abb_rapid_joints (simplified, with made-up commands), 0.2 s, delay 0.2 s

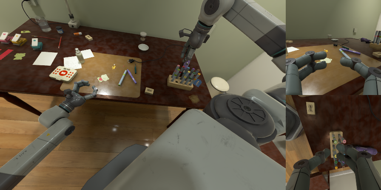R joints 90 115 -66 113 -85 97 -132, 350 -562 251, 4 -8 -100, 66 -75 9, 13, tips 0 -15 145, 12 14 147, -12 14 146. L joints 52 32 -79 102 47 8 88, 586 -117 86, 37 -93 1, -93 -37 -1, 26, tips 0 22 129, 12 -21 130, -12 -21 130. Torso joints 180. Camera 166 -53 582, 34 -43 -84, -63 -76 14
T_ROB_R: MoveAbsJ [89.7,114.6,-65.7,113.2,-84.7,97.1,-131.6], v10, fine, tool0;
T_ROB_R: g_MoveTo 12.5;
T_ROB_R: Set_thumb [0.0,-15.4,145.2];
T_ROB_R: Set_index [11.5,14.3,146.7];
T_ROB_R: Set_middle [-11.5,14.1,146.5];
T_ROB_L: MoveAbsJ [52.2,31.8,-78.5,101.7,47.0,8.1,88.5], v10, fine, tool0;
T_ROB_L: g_MoveTo 26.4;
T_ROB_L: Set_thumb [0.0,22.3,129.5];
T_ROB_L: Set_index [11.5,-21.3,130.2];
T_ROB_L: Set_middle [-11.5,-21.0,130.4];
Set_torso [180.5];

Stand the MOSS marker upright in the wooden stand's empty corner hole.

Stop;
